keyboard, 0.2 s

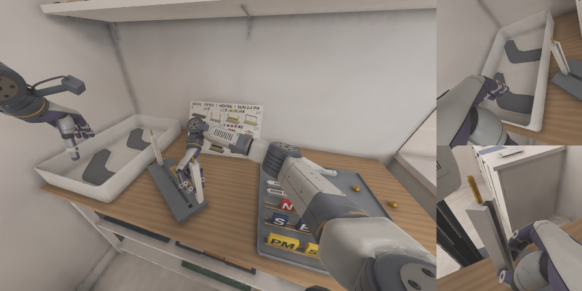R -73 405 328, 44 70 -56, -81 5 -59, 18, tips 15 30 124, 23 63 125, 6 63 125, -10 42 56, -22 42 51. L -386 234 342, 0 100 0, 37 0 -93, 96, tips 15 12 123, 21 -106 124, 4 -106 125, -13 -107 122, -28 -104 102. Base. Head -22 35. Camera 545, 0 57 82, 100 0 0

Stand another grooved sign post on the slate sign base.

R> a24 f13 w4 k2 q2 j1 x15
